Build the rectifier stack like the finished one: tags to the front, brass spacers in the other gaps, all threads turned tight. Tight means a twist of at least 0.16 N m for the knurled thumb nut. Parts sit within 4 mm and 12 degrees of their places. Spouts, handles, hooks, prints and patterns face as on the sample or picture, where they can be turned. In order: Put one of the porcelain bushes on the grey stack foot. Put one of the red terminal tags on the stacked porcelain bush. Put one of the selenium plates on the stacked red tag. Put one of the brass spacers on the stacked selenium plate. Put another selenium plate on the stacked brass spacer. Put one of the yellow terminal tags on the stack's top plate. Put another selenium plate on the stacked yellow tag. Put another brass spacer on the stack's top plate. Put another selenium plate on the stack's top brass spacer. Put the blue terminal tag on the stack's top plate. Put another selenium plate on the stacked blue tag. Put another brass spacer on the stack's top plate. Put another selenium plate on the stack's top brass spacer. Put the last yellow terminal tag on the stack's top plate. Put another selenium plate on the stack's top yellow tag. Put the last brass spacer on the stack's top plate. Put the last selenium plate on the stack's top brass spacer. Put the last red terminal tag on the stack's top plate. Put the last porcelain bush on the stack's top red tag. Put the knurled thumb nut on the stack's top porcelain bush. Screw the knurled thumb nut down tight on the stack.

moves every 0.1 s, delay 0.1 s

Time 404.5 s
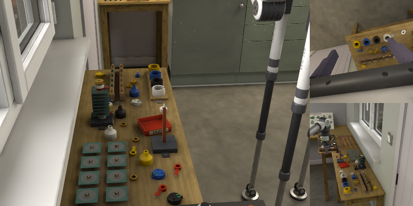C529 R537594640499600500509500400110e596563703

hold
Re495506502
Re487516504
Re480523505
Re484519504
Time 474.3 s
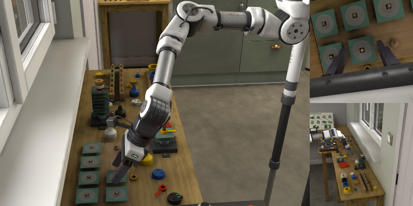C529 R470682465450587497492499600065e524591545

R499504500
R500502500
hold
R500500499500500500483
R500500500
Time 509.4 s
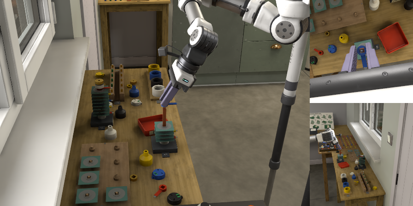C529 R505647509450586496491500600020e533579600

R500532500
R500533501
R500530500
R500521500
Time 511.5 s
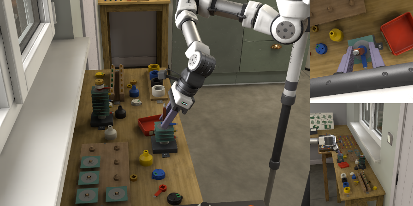C529 R505665509451587496491500600032e530589598

R528471503
R535464503e507475503
R537462503
R531464501500500500500
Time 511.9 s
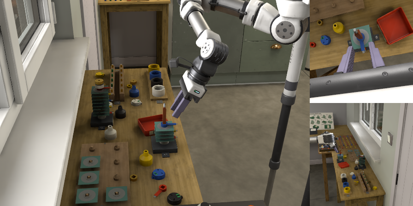C529 R516654510450587496491500600032e532582600

R519469498500500501505
R497478492
R477488486500500501510
R459496482
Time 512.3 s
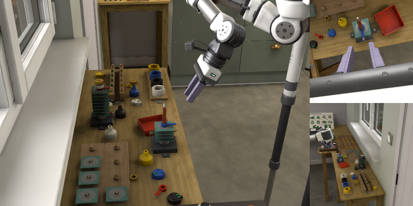C529 R523642509449586495491500600032e534575599

R451500480500500502512
R447500479
R446500478500500502505
R445501478499500502500
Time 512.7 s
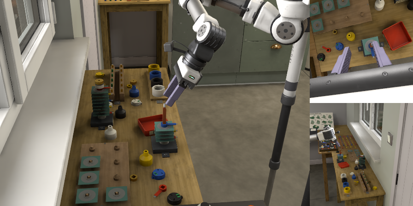C529 R506641501448585496491500600048e531576593

R446501478499500503505
R446501478
R446501478500500502507
R447503479500500502500
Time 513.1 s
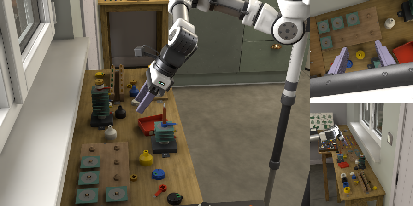C529 R484641492446584495491500600058e527580585

R450506480500500503500
R457514484
R464524488499500502500
R472535494499500502500
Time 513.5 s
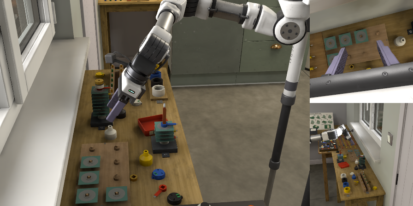C529 R464643485444583496492499600065e524585574

R478542497
R482545498500500502500
R483545498
R484543498500500502500
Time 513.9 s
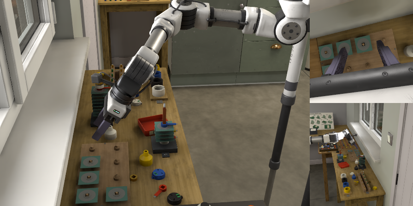C529 R455659483443582496492500600065e522595568

R485539499
R489528499
R493518500
R497507499
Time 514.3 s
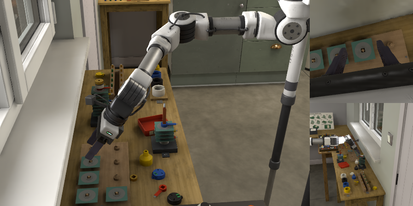C529 R449674483442581496492499600065e522604564

hold
hold
R500500501
hold
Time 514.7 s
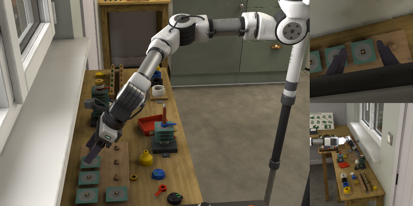C529 R448676482442581496492500600065e522606563

R500502500
R500505500
R500510500
R501515500
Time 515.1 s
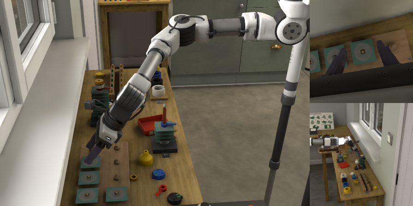C529 R448677483442581496492500600065e522606563

R501516499
R501513500
R500507500
hold
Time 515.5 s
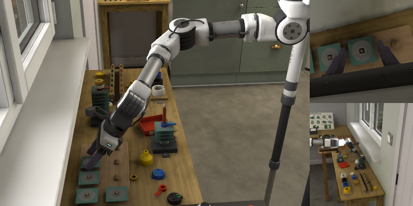C529 R448683482442581496492500600065e522609563

hold
R500500500500500500484
hold
hold
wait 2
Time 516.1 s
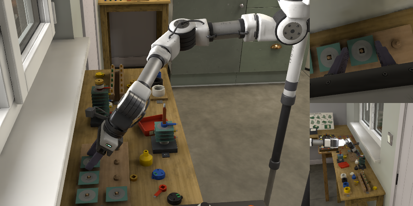C529 R448683482442581496492500600057e522610562

hold
hold
R500500500500500500490
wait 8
R501497499e500496500
R501494500e499493499
R504485501
R509478503
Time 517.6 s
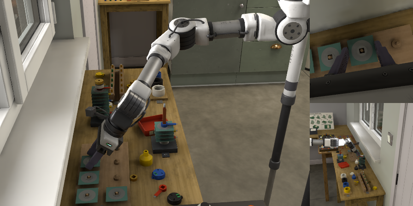C529 R448682482441581496492500600057e522608562

R518470507
R527467511
R535467516
R540469519
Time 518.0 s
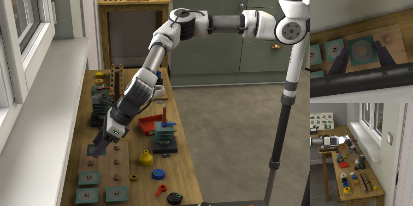C529 R455671485441581495492500600057e522601569

R542470521
R542470521
R542470521
R542470521
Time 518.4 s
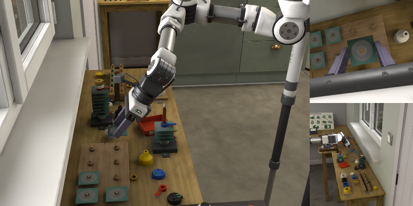C529 R471659493441581495492500600057e525591582

R543470521e512474525
R542471520e513474524
R541476520
R538482519
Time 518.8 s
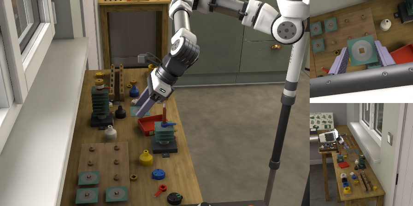C529 R488647501441581495492500600057e529581592

R534491516
R528498513
R520504509
R512504506
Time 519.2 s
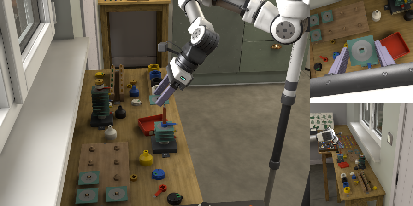C529 R502643507441581496492500600057e533577599

hold
R502501501
hold
hold
R500501499
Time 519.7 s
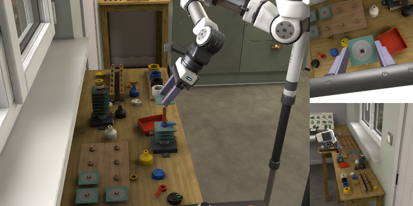C529 R505644509442581496492499600057e534577600

R500503499
R500507499
R500511499
R500515499
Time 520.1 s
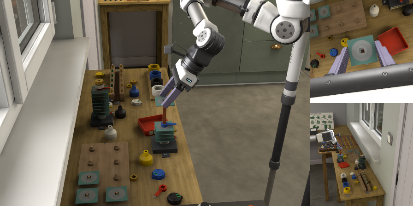C529 R505645509441581496492499600057e533578600

R500518499
R500524500
R500529500499499500500
R500531499499499500500
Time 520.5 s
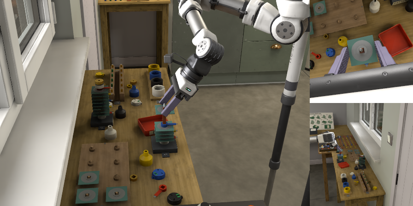C529 R505654509441581496492499600057e532582599

R500529500
R500520500
R500512500e498504497
R500504500
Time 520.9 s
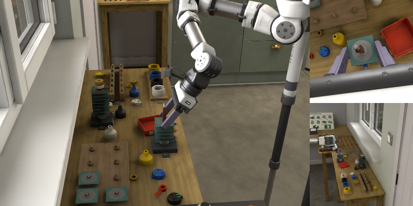C529 R505664508441581495491500600057e530589598

R500501500
hold
hold
R500501500500500500511
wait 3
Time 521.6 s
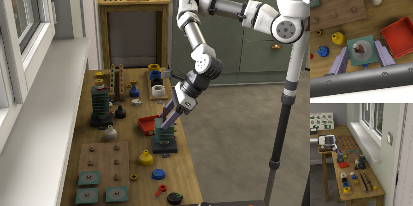C529 R505664508441581495491500600057e530589597

hold
hold
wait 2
R500493500
R500486500
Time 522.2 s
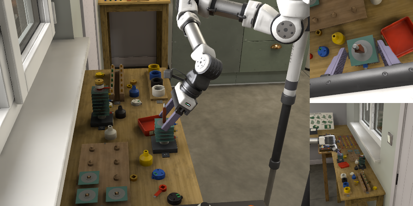C529 R505665508441581495491500600068e530589597

R500472500
R500463500
R499456497
R497458493500500500493
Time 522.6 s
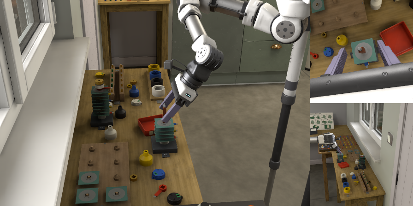C529 R505655508441581495491500600068e531583599

R493469483500501501500
R490485472500501502485
R487502460e486500458
R485512454500501502491e484507451
